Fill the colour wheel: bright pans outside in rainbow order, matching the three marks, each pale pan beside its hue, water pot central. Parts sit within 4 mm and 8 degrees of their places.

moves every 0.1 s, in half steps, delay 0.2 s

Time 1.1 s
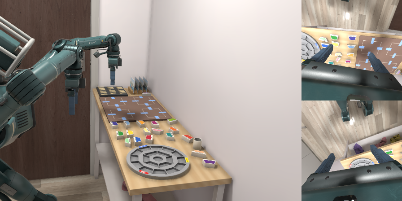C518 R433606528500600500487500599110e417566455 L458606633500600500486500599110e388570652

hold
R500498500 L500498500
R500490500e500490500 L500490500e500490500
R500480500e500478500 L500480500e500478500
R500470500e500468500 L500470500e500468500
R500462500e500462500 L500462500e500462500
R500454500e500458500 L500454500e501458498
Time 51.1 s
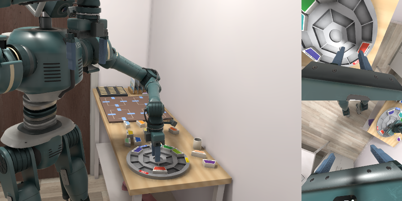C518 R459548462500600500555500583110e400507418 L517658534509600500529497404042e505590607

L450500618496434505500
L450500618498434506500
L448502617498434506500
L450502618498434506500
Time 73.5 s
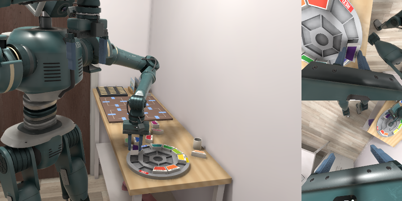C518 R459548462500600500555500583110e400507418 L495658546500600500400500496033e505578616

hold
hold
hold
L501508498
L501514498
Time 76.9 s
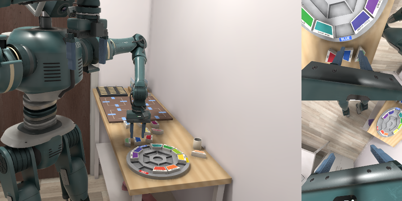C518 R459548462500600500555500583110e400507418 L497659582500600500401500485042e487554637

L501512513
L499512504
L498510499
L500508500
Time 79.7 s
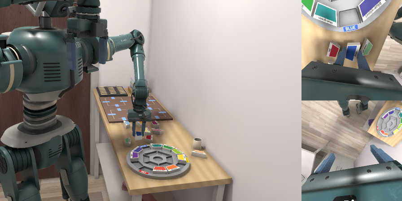C518 R459548462500600500555500583110e400507418 L498660589500600500401500484033e484550638

L519486463500566500500
L522496455500576500500
L526500452500582500500
L526500452498582499500
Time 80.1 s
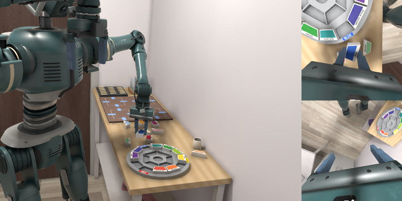C518 R459548462500600500555500583110e400507418 L501655582500600500404500528033e485551638

L523504460498570499500
L518508466500558500500
L512510477500540500500
L508510486498524499500
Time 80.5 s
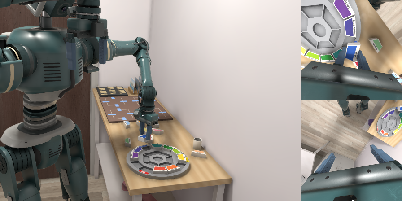C518 R459548462500600500555500583110e400507418 L506656572500600500434500575033e491559634

L504512495499512497500
L500512500
L500510500
L500508500
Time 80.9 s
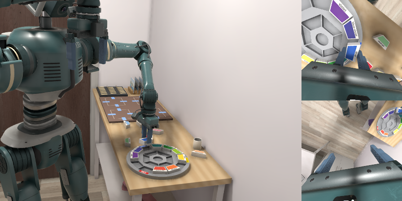C518 R459548462500600500555500583110e400507418 L508658570500600500447501585033e494563632

hold
hold
hold
L498506499
L499514497
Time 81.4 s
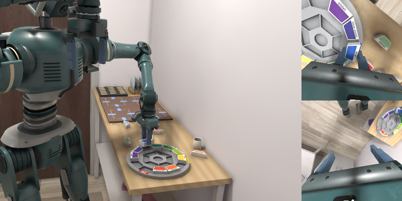C518 R459548462500600500555500583110e400507418 L508659570501600500447501585033e494564631

L501520498
L501522498
L498520499
L500518500
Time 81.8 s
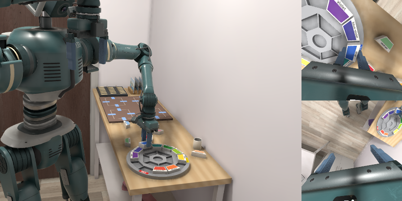C518 R459548462500600500555500583110e400507418 L508663569500600500447501585033e495565631

L500514500
L500510500
L500506500
hold
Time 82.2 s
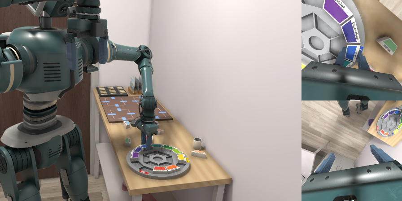C518 R459548462500600500555500583110e400507418 L508666569500600500447501585033e496568629

hold
L500502500500498500510
L500502500500498500509
L500500500
hold
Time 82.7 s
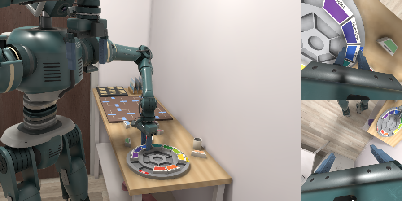C518 R459548462500600500555500583110e400507418 L508667569500600500446500584039e496568629

hold
L502492501
L502484501
L500476500
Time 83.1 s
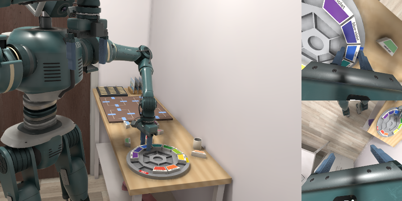C518 R459548462500600500555500583110e400507418 L508667569500600500446500584042e496568629

L499470502
L501470513502494501500
L504472527501486503500
L510484551499476502500
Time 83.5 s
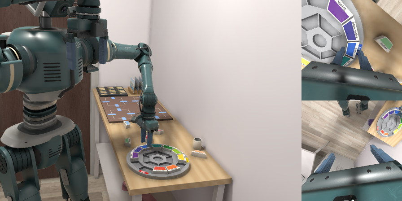C518 R459548462500600500555500583110e400507418 L508661570500600500446500584042e495565631

L511496574500464500500
L515500597500452500500e458448529
L516500614500444500500e450446527
L518500621500440500500
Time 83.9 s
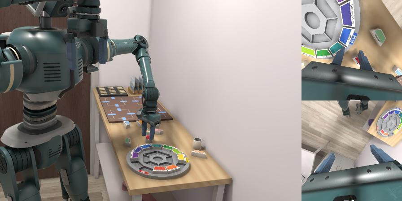C518 R459548462500600500555500583110e400507418 L510658583500600500429500570042e489556635

L517502623500440500500
L519502624500440500500
L520500622502440501500
L518500621502440501500
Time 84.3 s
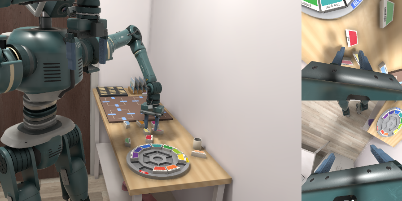C518 R459548462500600500555500583110e400507418 L514658609500600499405500532042e480545640

L517502619500442500500e482500508
L516504604500450500500
L514508583500458500500
L509512558502472501500
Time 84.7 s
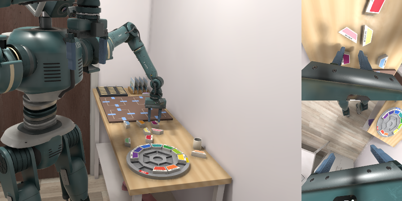C518 R459548462500600500555500583110e400507418 L517658633500600500400500492042e475542641

L505512535502484501500
L502512516500492500500
L500512504
L501510498
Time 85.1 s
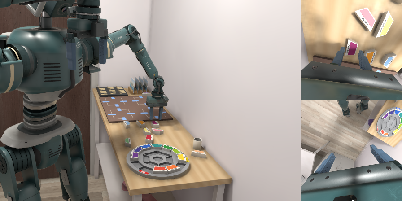C518 R459548462500600500555500583110e400507418 L520660646500600500405500470042e476545642

L498508499
hold
hold
hold
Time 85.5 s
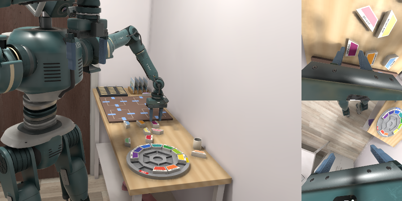C518 R459548462500600500555500583110e400507418 L519663647500600499405500469042e477546641

L500510500
L497520501
L498524499
L500522500
L500514500
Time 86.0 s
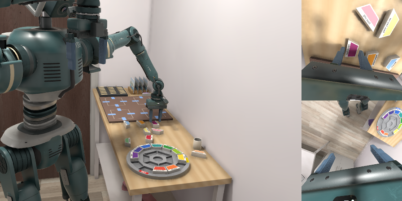C518 R459548462500600500555500583110e400507418 L519665647500600499405500469042e478547641

L500508500500500500487
hold
L500502500
hold
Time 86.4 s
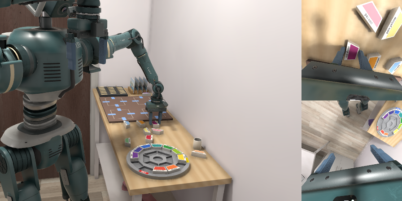C518 R459548462500600500555500583110e400507418 L519668647500600499405500469038e480549640

hold
L500492500500500500495
L500482500
L499470502
L499462497500502500500
